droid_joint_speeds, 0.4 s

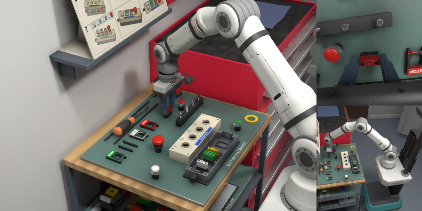R joints 21 46 86 -1 48 -19, 635 -226 846, 1 -1 -100, 4 100 -1, 36. Torso joints 462. Base. Camera -116 1024 1799, 45 -71 -54, -85 -52 -3

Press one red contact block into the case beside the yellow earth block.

[0.00, -0.01, 0.01, 0.01, 0.00, 0.00, 1.00, 0.000, 0.000, 0.000, 0.000]
